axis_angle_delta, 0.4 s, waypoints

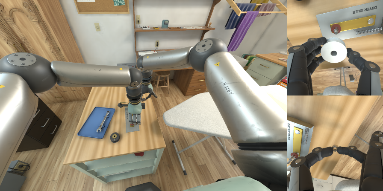R 652 -137 94, 0 0 -100, 41 -91 0, 7, tips 0 -13 128, 23 85 142, 0 12 130, -23 86 142. L 506 -46 89, 0 -1 -100, 95 -30 0, 48, tips 0 31 145, 23 -27 146, 0 -35 147, -23 -27 146. Base. Head -11 42. Camera 139 -17 605, 73 -15 -67, -20 -98 0

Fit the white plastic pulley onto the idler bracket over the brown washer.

right position: 0.0 0.0 0.0; rotation: -0.76 -0.47 0.45 0.4; gripper: 0.0; thumb: 0.0 0.2 -0.1; index: 0.0 0.5 -0.4; middle: 0.0 -0.4 -0.2; ring: 0.0 0.6 -0.4
left position: 0.8 1.9 -0.3; rotation: 0.24 -0.15 0.96 0.7; gripper: 3.4; thumb: 0.0 -1.2 -0.3; index: 0.0 0.3 0.0; middle: 0.0 1.4 -0.2; ring: 0.0 0.4 -0.1
base: 0.0 0.0 0.0
